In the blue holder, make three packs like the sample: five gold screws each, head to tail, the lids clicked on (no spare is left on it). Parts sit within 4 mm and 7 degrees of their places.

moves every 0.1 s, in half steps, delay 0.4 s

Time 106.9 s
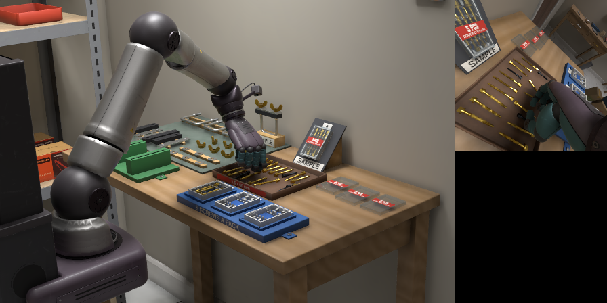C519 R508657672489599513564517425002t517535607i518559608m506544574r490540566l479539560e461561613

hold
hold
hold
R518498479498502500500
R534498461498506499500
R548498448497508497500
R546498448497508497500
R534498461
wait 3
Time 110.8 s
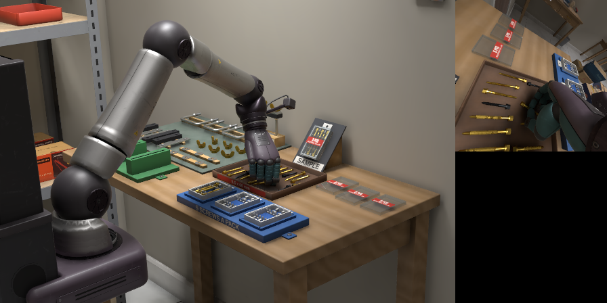C519 R519662661496599513530513406000t518538606i519554608m506544574r490540566l479539559e467565615

R432444462497478488500m500500497r500500497l500500498
R406458448499472486500m500500497r500501498l500500498
R387474438499470486500
R382488433501470485500m500500497r500501499l500501499e416438421
R380496433501470485500e420448420
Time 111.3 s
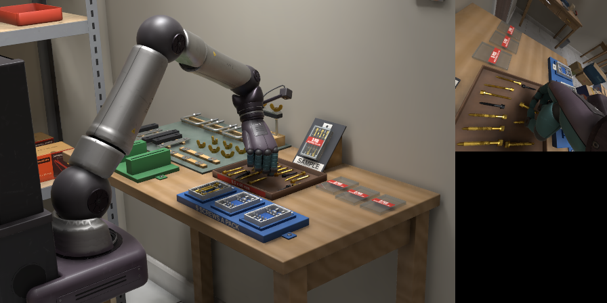C519 R516654660498599512535512407000t518539606i519554608m507544569r490540561l479540555e460558610

R396506440501472485500r499501499l500501499
R417516451499476488500
R445520467500484492500
R471514482
R488506491500496500500
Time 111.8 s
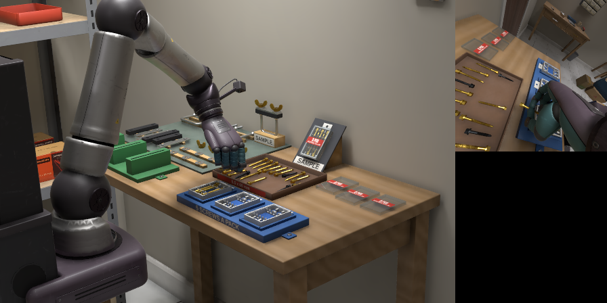C519 R493649648506599513554507416000t518539606i519554608m507544564r491541559l479541553e443546594

hold
hold
hold
hold
hold
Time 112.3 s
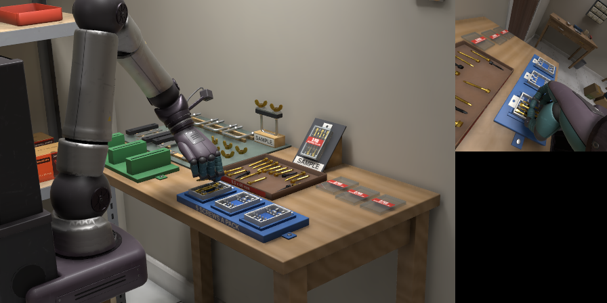C519 R484652643510599514562505422000t518539606i519554608m507544564r490541558l478541552e439544591

R508506492502506500500
R515510486502510500500
R515514484
R510514490
R504512493
R501510498
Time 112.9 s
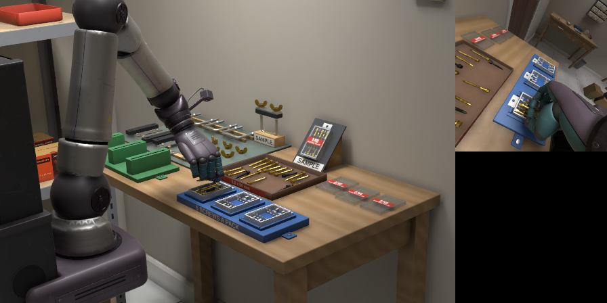C519 R485653642510599514561505421000t518539606i519554608m507544564r490541558l478541552e439545591

hold
hold
hold
hold
Rt500502499i500498499
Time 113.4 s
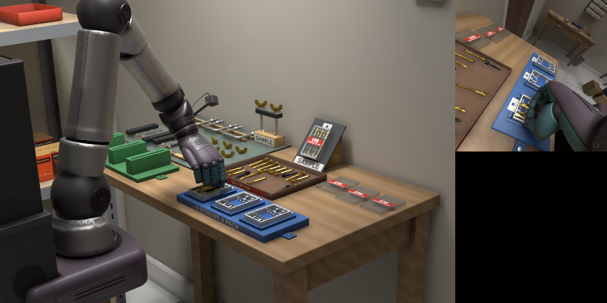C519 R487655641510599514559505419000t518539606i519554608m507544564r490541558l478541552e440545593

Rt499500500i500499500
Rt500498500i500502500
Rt500497500i499503500
Ri500503500
Rt500499500i500503500m500499504r500500502l500499502
Ri500502500m500500506r500498503l500499504
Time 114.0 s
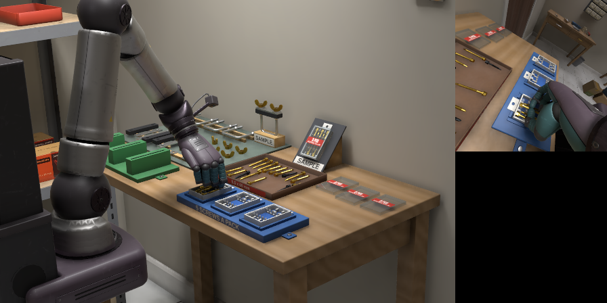C519 R487656641510599514559505419000t517538606i519554608m507544564r490541558l478541552e441545593

Rm500500506r500499506
Rm500500506l500500503
Rm500499503
R499496496m500500502r500500502l500500502
R499490496t500499501m500500501r500500502
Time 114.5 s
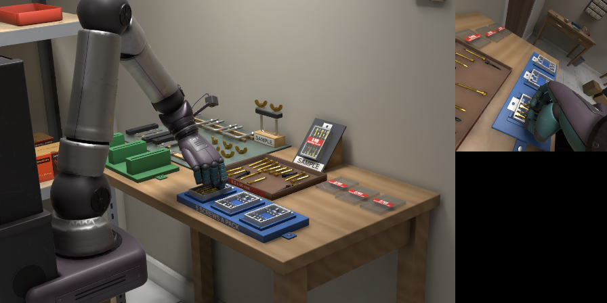C519 R487655641510599514559505419000t518536606i519558608m507544570r490540562l478540556e441545593

R499482496
R500476498l501499501
R510472506500498502500
R528470522499496504500
R551476544498492511500
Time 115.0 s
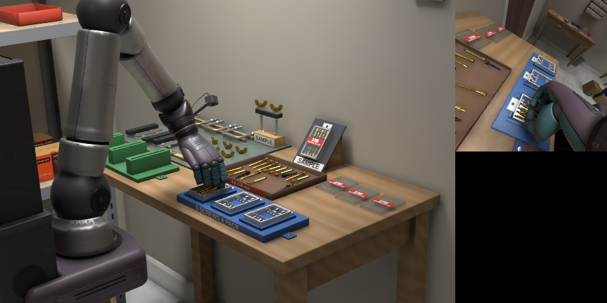C519 R486654641510599514559505419001t518535607i519558608m507543573r490540566l478540558e440545592

R577486566497488515500
R593500581496484517500
R600514586496482519500
R585530575498484517500
R562544554497486515500e567546550
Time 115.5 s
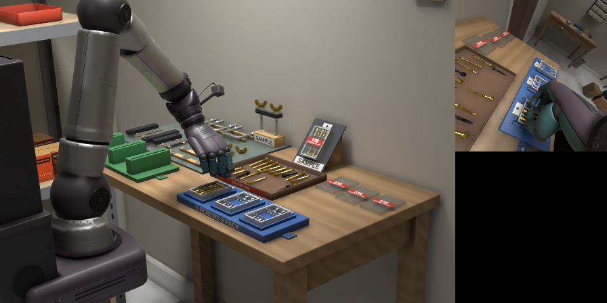C519 R493649647505599513562507422001t518535607i519558608m507543574r490540566l479539559e443546594

R536542531
R517528512499494506500
R507512503500498502500
hold
hold
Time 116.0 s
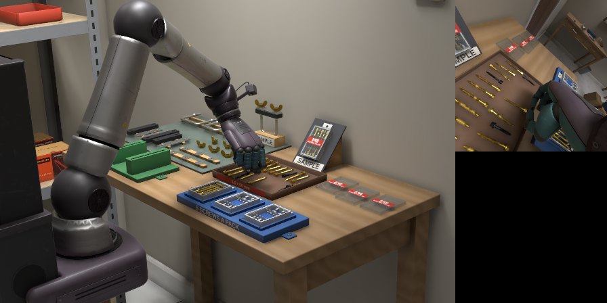C519 R508655661492599510568513428001t518535607i519558608m507543574r490540566l479539559e457555606

R500500498
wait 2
R507508504
R513518511
R513524511
R508524506
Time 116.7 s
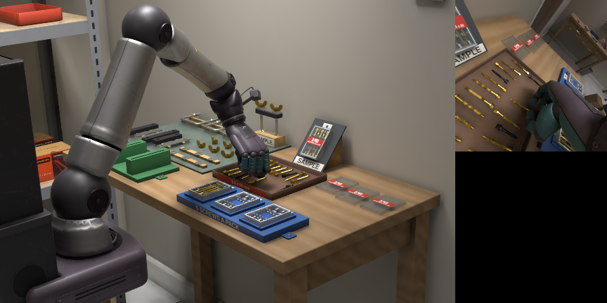C519 R509657661491599510569514429001t518535607i519558608m507543574r490540566l479539559e458556607

R502520501
R500516498
hold
hold
R500502498
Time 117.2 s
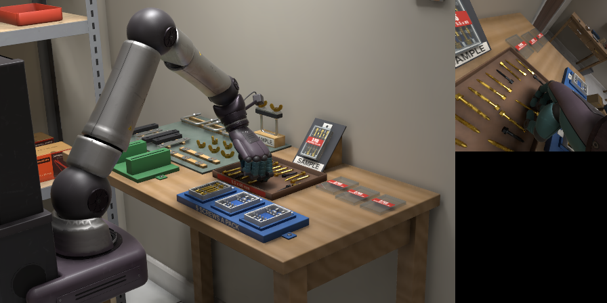C519 R511661663491599510569514429001t518535607i519558608m507543574r490540566l479539559e460558610

hold
Ri499501501
hold
Rt500505500i500496501
hold
Ri501496500
Rt500504500i501496500
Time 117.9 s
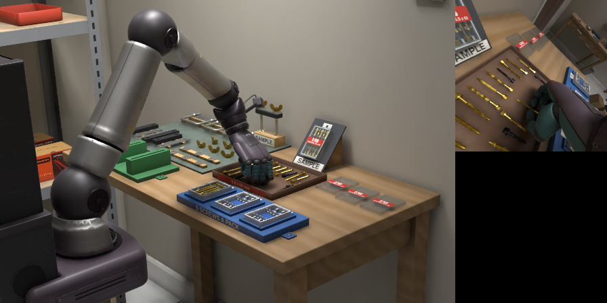C519 R511663663491599510569513429001t518535607i518558607m507543574r490540566l479539559e461559610

R498496499t500501498i500498499
R498490499t500502497i500497498m500500498r500500497l500500498
R500482498m500500497l501500497
R500476498t501504498i501496498m500500497r500500497
R499466494m500500497r500500497l501501498
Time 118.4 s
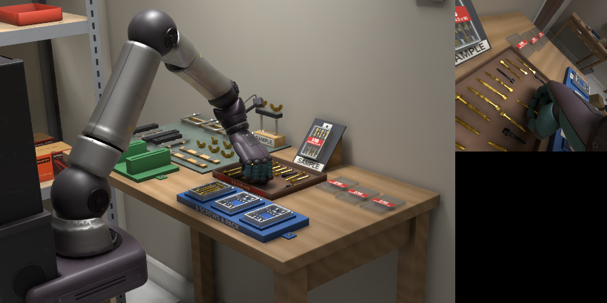C519 R511662663491599510569513429000t518539607i519555608m507543574r490540566l479539559e461559610

R495454487501500498500m500500497r500500497l500500498
R486444466501502496500m500500497l500500498
R475446436503506493500m500500497r500500497l500500498
R464456408502508491500
R458472391502508489500m500501498r500501498l500501498
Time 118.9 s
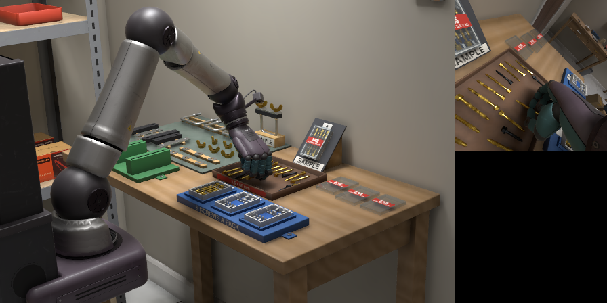C519 R511658663491599510569513429000t518539606i519554608m507543569r490540561l479540555e459557608

R455486383502508489500
R454494381502508489500
R454498381502508489500m500501499r500502499
R453500384500508490500
R458508399500506490500
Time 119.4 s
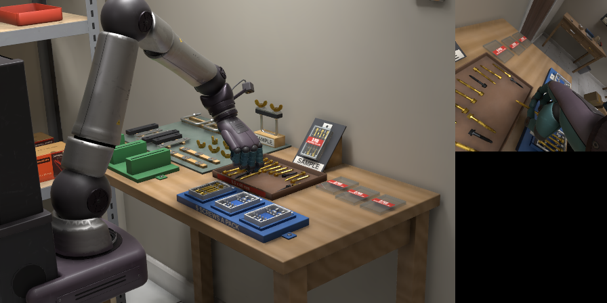C519 R504650646498599512566510426000t518539606i519554608m507544565r490541558l478541553e447547595

R467518421500506492500
R480520447
R489514472
hold
hold
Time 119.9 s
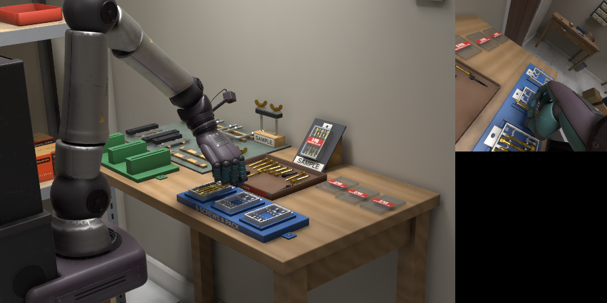C519 R496651625506599513563506423000t518539606i519554608m507545565r490542557l478541552e434542581

hold
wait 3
R508504492500498500500
R515510486500496498500
R515514486
R508514492
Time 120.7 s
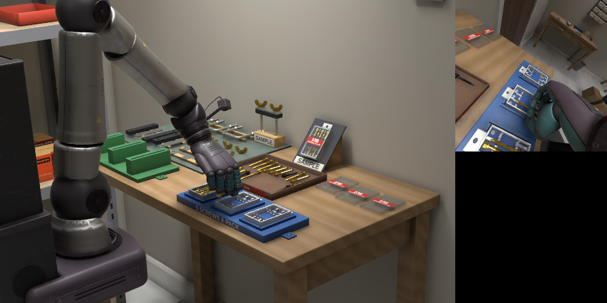C519 R494652621507599512562505422000t518539606i519554608m507545565r490542557l478541552e433542580

R503512495500498500500
R501510498
hold
R500502498
hold
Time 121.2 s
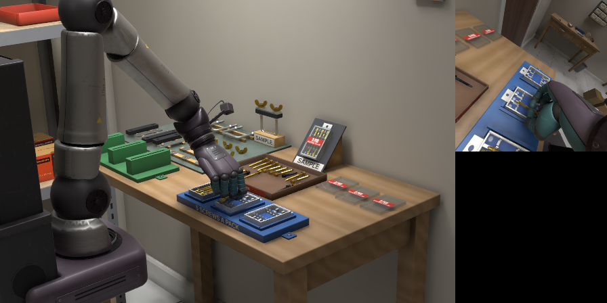C519 R496655620507599512564505423000t518539606i519554608m507545565r490542557l478541552e435542581

hold
Rt500502500i500498499
Rt501500500i500499500
Rt500498500i500502500
Rt500496500i500504500
Rm500500501
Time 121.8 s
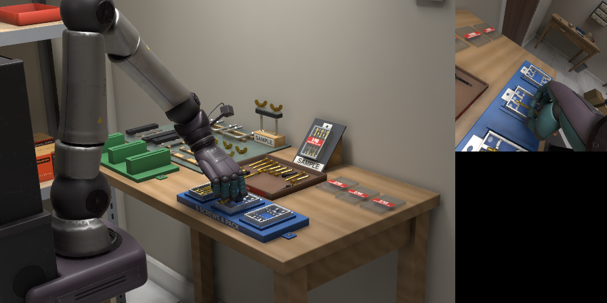C519 R496656620507599512564505424000t518539606i519554608m507545565r490542557l478541552e435542582

Rt500499500m500499504r500500502l500500502
Rm500499506r500500504
Rm500499507r500499504l501499505
Ri499501500r500500504
Rt499500500m499500503r500500502l500500503
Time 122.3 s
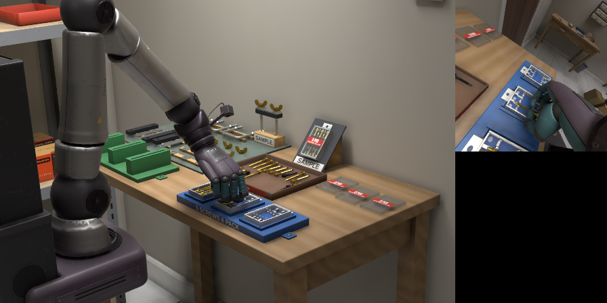C519 R496656620507599512564505424001t518535607i519558608m507545566r490542558l478541553e435542582

R500496498r500500502l500500502
R500490498m500500501
R500484498m500500501r500500502
R500476498r500499501l500499501
R503472512r500499501
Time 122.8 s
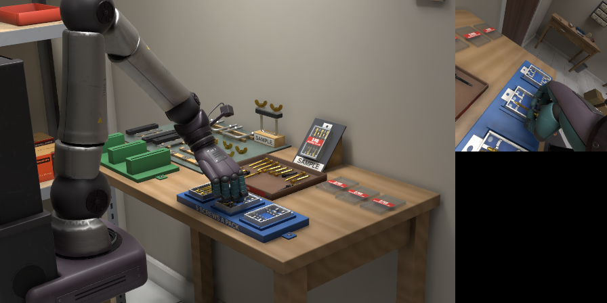C519 R496656620507599512564505424000t517536606i518559608m506544573r490542563l478540558e435542582

R508472535501500504500
R516478568501500506500r500499501
R522486597500502510500e557516552
R526494621501502512500
R529498633503502514500
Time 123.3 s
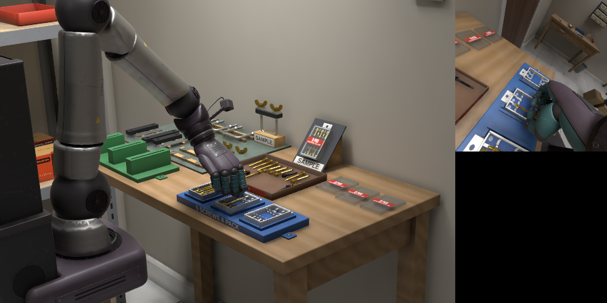C519 R497651621507599512564505424001t517536606i518559608m506543574r490541565l478539559e434542580

R530500637503502514500
R530500639503500514500
R530506637503500514500
R529516633505502513500
R524530612505502513500
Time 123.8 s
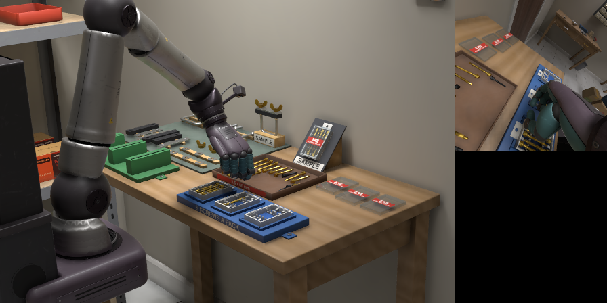C519 R502650645499599513563511423001t517536606i518559608m506543574r490540566l478539559e447547594

R518544580
R511542547504500507500
R505528521
hold
hold
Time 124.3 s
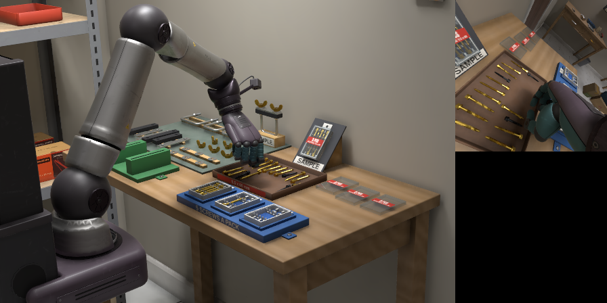C519 R507654670490598515561518422001t517536607i518559608m506543574r490540566l478539559e459558611

hold
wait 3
R507506503
R512514506500502500500
R513520505
R509522502
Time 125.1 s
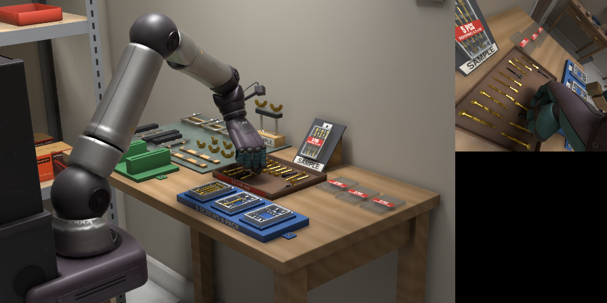C519 R508657673488598516560520423001t517536607i518559608m506543574r490540566l478539559e461561613

R502520500
R500516498e512508506
R500510498
hold
hold
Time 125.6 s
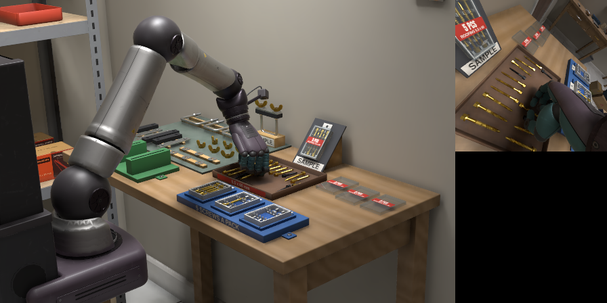C519 R510661674488598516559520422001t517536607i518559608m506543574r490540566l478539559e463563616

Rt500499500
hold
Rt501499500
Rt500501500i500498500
Rt500504500i500495500
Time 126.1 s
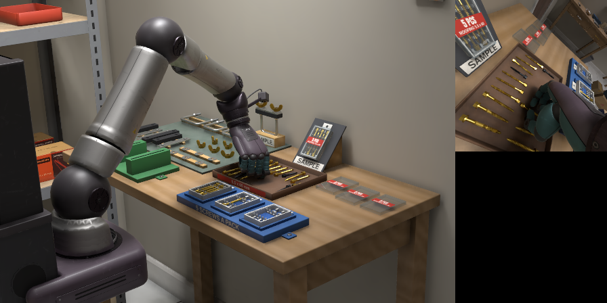C519 R510662674488598516559520422000t517536606i518559608m506543574r490540566l478539559e464564616

hold
Rt500503500i500495500
Rt500503500i500496500
R498496499t500499499i500499499
R498488499t501502498i501497498m500500498r500500498l501501499
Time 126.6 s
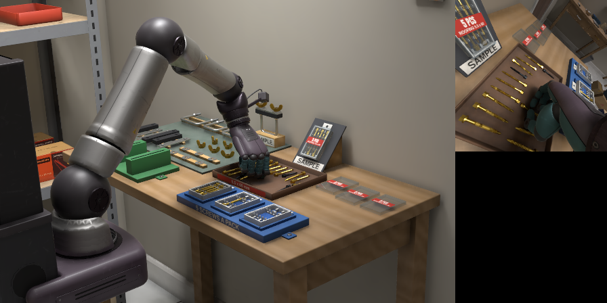C519 R510662674488598516559520422000t517538606i519555608m506543574r490540566l478539559e464564616

R498480499t501503497i501497497m500500497r500500497l501501497
R500474498500500500500t501504498i501496498m500500497
R494462491498500499500m500500497r500500497l500500497
R487446480497500497500i500497499m500500497r500500497
R471440453496500493500m500500497r500500497l500500498
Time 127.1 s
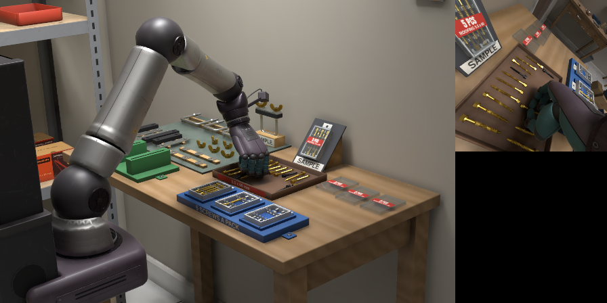C519 R510661674488598516559520422000t518538606i519554608m506544572r490540564l479540558e463563615

R451446423496500491500m500500497r500500497l500501498
R435462398495498489500
R428478383493498487500m500500497r500501498l500501498
R425490380493500487500
R425498380493500487500
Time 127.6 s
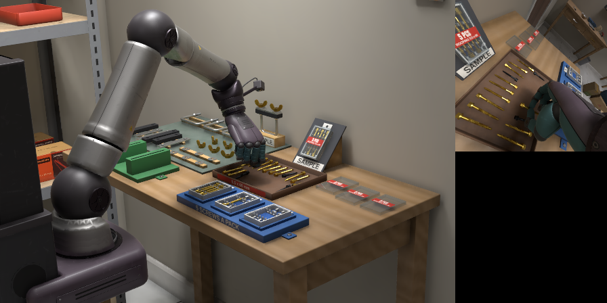C519 R506652669491599514560516422000t518538606i519554608m506544568r490540560l479540554e457557610

R435506396493500489500t500504498m500501499r499501499
R448516418494500491500
R467518446
hold
hold
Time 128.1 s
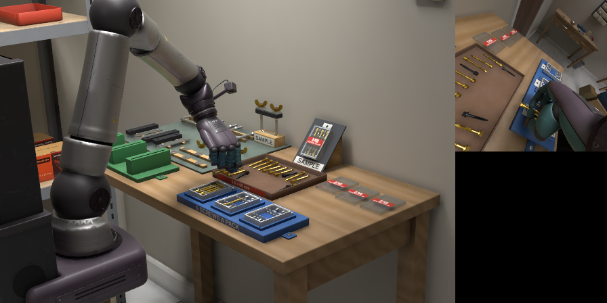C519 R491650645500600510562508422000t518538606i519554608m506544565r490541558l478541552e443546594

hold
hold
hold
hold
R508504492502512500500e513504501
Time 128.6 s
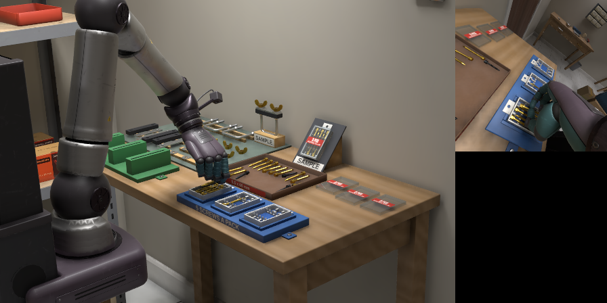C519 R487652639502600508562505422000t517538606i519554608m506545564r490541557l478541552e440544591

R517508486502522500500
R517512486502522501500
R510514490
R503512495
R501510496
hold
R500502498
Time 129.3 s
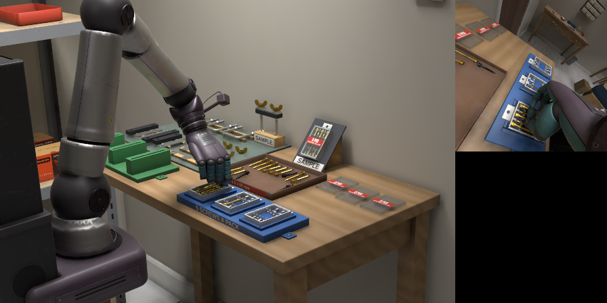C519 R489654637503600509554506416000t517538606i519554608m506545564r490541557l478541552e442545592

hold
hold
Rt500502499i500498499
Rt500501500i500499500
Rt500498500i500502500
Rt500496500i500504500
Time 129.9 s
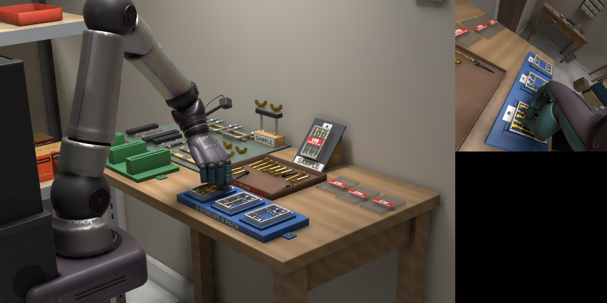C519 R490655637503600509553506415000t517538606i519554608m506545564r490541557l478541552e443546593

Rt500497500i499505500
Rt500499500m500499505r500498503l500500502
Rm500499507r500499506l500500503
Rm500499507l500499503
R500496498m500500505r500500504l500499502
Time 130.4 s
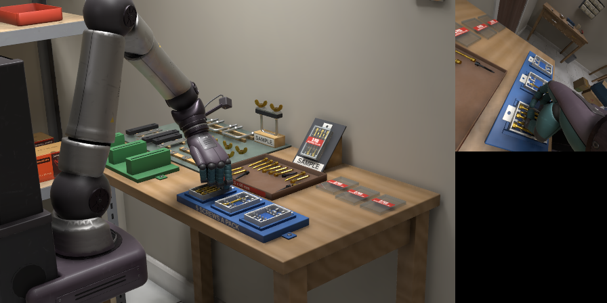C519 R489655637503600509553506415001t517535606i519557608m506545564r490541557l478541552e443546593

R500490498m500500502l500500502
R500482498m500500502r500500502l500500502
R499476496r500500502
R503474503500492500500l501500501
R506474517498476500500l501500501
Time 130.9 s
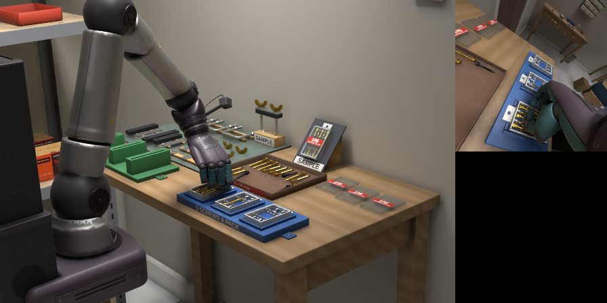C519 R489655637503600509553506415001t517535606i518559609m506543573r490540564l478540556e443546593

R513478538498452499500
R520486559496426499500l500499501
R525492574496408499500
R528496586496398499500
R529498592496394499500l501500501
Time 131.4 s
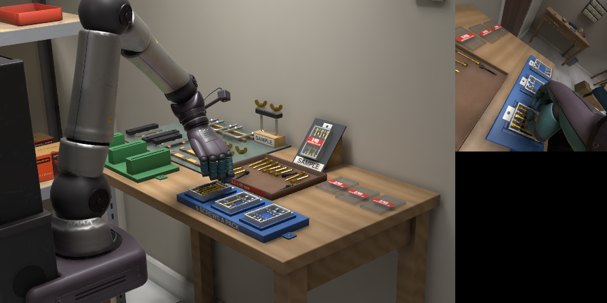C519 R490650640502600508562505422001t517535606i518559609m507543574r490540566l478540558e441545591

R530498594495392497500
R530500594497392497500
R528502594497392495500
R528508588499392494500e546512502
R525520581499392494500
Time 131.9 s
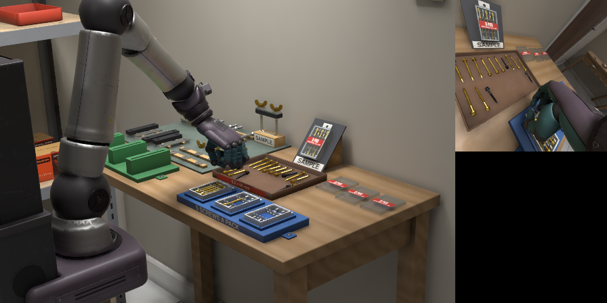C519 R496649657497600504598504479001t517535606i518559609m507543574r490540566l479539560e442545591

R521528563501402496500
R513534540501418496500
R507528521503442495500
R504516507503466497500
hold
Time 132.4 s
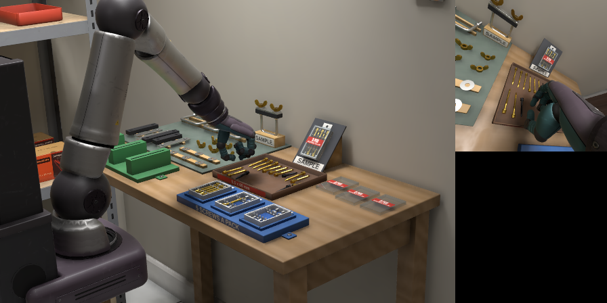C519 R501652674499600499586502551001t517535606i518559609m507543574r490540566l479539560e452548592

hold
R500500498
hold
hold
hold
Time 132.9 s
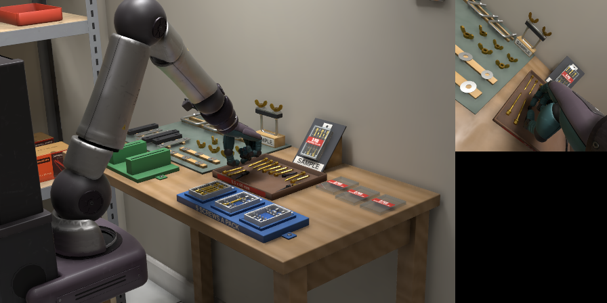C519 R503656677501600500570499572001t517535606i518559609m507543574r490540566l479539560e458550591

R499512496
R497526497
R497532497498500500500
R499528496
R500520498
R501516496
R502510491
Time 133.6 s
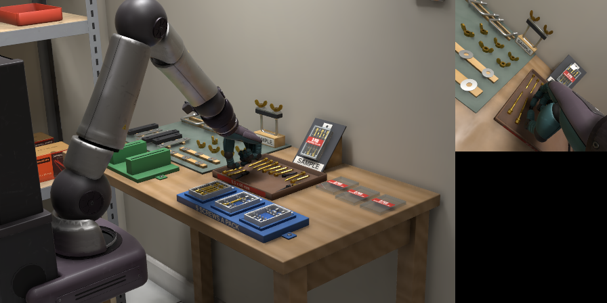C519 R502659677500600500570500571001t517535606i518559609m507543574r490540566l479539560e458550593

R507504484
R512500479
R513498478
R513500478
R514500480
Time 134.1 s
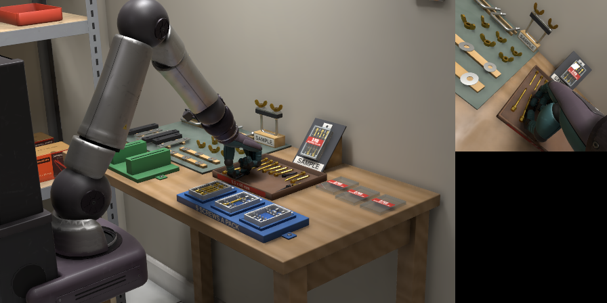C519 R503663676500600499570500572001t517535606i518559609m507543574r490540566l479539560e458551595

R511498485
hold
R501492498
R498488500
R498482500
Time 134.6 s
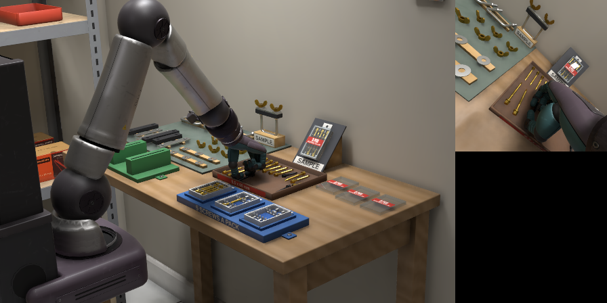C519 R505663672500600499570500572001t517535606i518559608m507543574r490540566l479539560e459551593

R496478501500504502500
R496478501500518502500
R494480501499538504500e475494516
R490486502495566505500e467498536
R487490505494590508500e471504552
